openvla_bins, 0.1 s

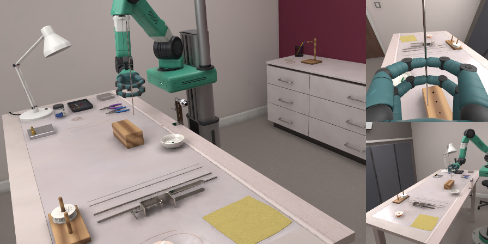R -195 -113 1382, 25 55 -80, -97 13 -20, 0, tips 18 -8 130, 18 5 131, -18 6 130, -18 -8 131. Camera 568, -10 -93 -35

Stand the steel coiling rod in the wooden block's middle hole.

119 129 133 118 136 125 1 128 128 128 128 128 128 128 128 128 128 128 128
